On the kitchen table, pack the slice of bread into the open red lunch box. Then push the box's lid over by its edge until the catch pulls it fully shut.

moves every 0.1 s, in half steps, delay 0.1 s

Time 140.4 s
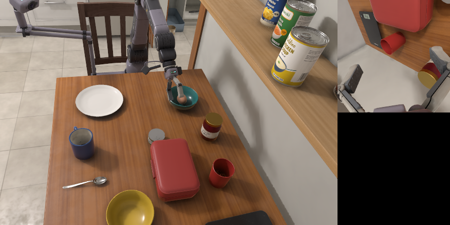C546 R519644403526567431477574563092

hold
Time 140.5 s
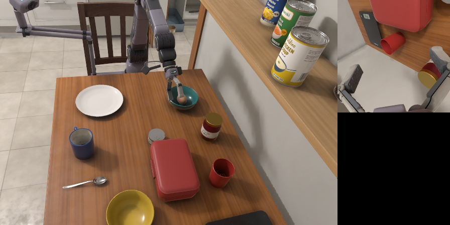C546 R519644403526567431477574563092

done
